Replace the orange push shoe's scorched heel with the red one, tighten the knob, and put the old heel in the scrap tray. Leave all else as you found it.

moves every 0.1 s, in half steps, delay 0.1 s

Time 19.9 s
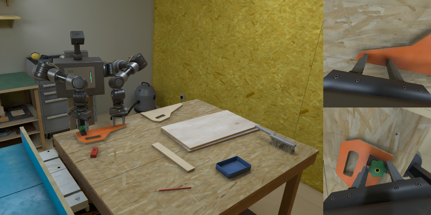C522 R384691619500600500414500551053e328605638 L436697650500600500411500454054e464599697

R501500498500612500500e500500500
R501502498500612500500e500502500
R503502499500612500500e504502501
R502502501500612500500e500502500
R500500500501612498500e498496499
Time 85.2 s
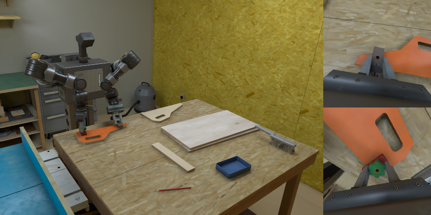C522 R384691619500600500495500400044e335592599 L436694649530576442411500454030e453593686

R500500500501612498500
R500500500499612497500
R502500501499612497500
R503500499501612498500e500504500 L502512501
R503502499501612498500
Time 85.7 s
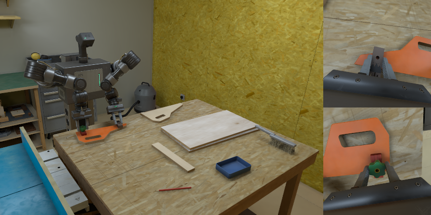C522 R384691619500600500411500454044e335594598 L436694649530576442411500454030e453593686

R503500499498612499500
R503500499498612499500
R503502499498612499500e501504498
R503502499498612499500 L502510501
R503500499498612499500
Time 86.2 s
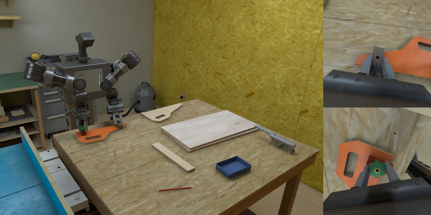C522 R384691619500600501416500554044e334595597 L436694649530576442411500454030e454593686

R503500499498612499500e502500501
R503500499498612499500
R504500499498614499500
R504500499500612500500
R504500499500612500500e501504498 L502512501
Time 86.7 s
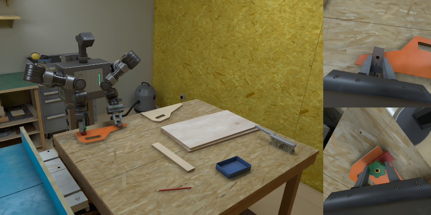C522 R384691619500600500514499599044e333598596 L436694649530576442411500454030e454593686

R503500499500604500500
R503500499500566500500
R503500499500524500500
hold
L502510501
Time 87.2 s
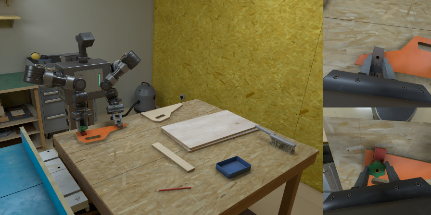C522 R384691619500600500560500580044e333598595 L436694649530576442411500454030e454593686

R503500499500498500510
R503500499500492500500
R503500499499486502500
R503502499499482502500
R500502500500476500500e501494503
R500502500500444500500
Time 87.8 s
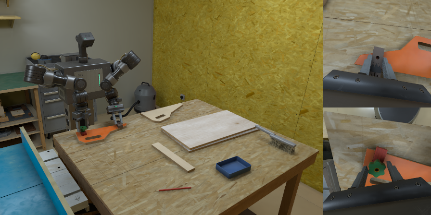C522 R385691619500600500553500585054e334598596 L436694649530576442411500454030e454593686

R501500498500408500500
R501500498500390500500e501492504 L502512501
R502500501500388500500
R502500501500388500500
R503502499500388500500e501496503 L502510501
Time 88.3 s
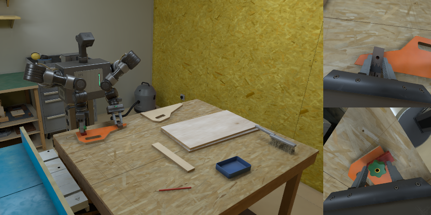C522 R384691619500600500467500594054e334596596 L436694649530576442411500454030e453593686

R501502498499388502500
R501500498499388502500
R501500498500388500500e501490504
R501500498500390500500
R502500501500388500500
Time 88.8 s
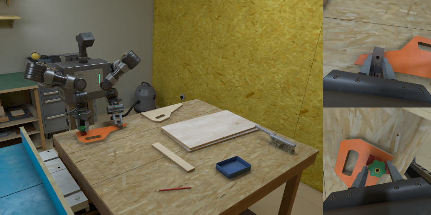C522 R384692619500600500402500518054e334594597 L436694649530576442411500454030e454593686

R502500501500388500500
R500502500500388500500e501492504 L502512501
R501502498500388500500
R503500499500388500500
R503500499500388500500e502492505 L502510501
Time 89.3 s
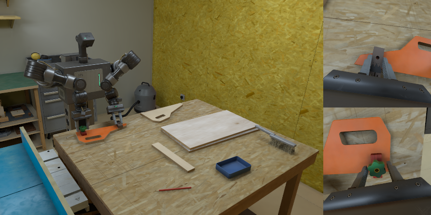C522 R384692619500600500427500431054e335593598 L436694649530576442411500454030e454593686

R503500499500388500500
R500500500500388500500
R502500501500388500500e503492503
R503500499500388500500
R503500499500388500500
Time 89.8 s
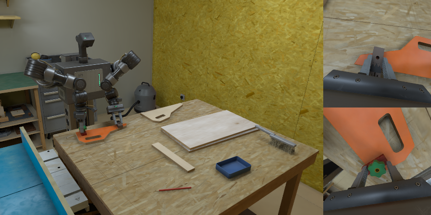C522 R384691619500600500523500403054e335591599 L436694649530576442411500454030e454593686

R501502498500388500500e502492505 L502512501
R501502498500388500500
R502500501500388500500
R500500500499388502500 L502510501
R501500498499392502500e504492506
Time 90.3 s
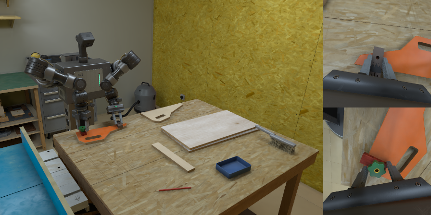C522 R385691619501600500596500470054e335590600 L436694649530576442411500454030e453593686

R501500498500422500500
R500500500500454500500
R502502501500470500500
R503502499500472500500
R503500499500474500500
